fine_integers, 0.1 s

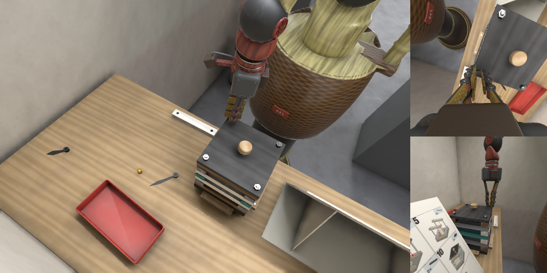R 424 -79 196, 0 0 -100, 88 47 0, 12. Base. Camera 813 65 695, -48 -27 -83, -60 80 8
42427,-7885,19601,16094,26976,-3,1160,0,0,0

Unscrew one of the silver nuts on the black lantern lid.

42366,-7961,19555,14299,27978,-13,2660,-7,-2,-1
